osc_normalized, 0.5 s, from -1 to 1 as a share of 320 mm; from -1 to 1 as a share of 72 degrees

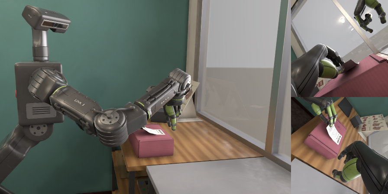R 499 -298 162, 14 -3 -99, 16 99 0, 20, tips 15 22 124, 15 71 125, 6 44 74, -10 40 66, -22 39 59. L 439 -115 111, 86 -11 -50, -49 9 -87, 0, tips 15 -43 123, 24 -53 125, 7 -53 125, -10 -42 56, -22 -42 51. Base. Camera 51 -1145 444, 36 92 -17, 93 -36 2

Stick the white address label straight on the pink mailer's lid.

[0.000, 0.000, 0.000, 0.000, 0.000, 0.000, 0.59, 0.000, 0.000, 0.000, 0.000, 0.000, 0.000, 0.000, 0.000, 0.000, 0.000, 0.000, 0.000, 0.000, 0.000, 0.000, -0.008, 0.001, -0.038, 0.000, 0.000, 0.000, 0.99, 0.000, 0.000, 0.000, 0.000, 0.000, 0.000, 0.000, 0.000, 0.000, 0.000, 0.000, 0.000, 0.000, 0.000, 0.000, 0.000, 0.000, 0.000]
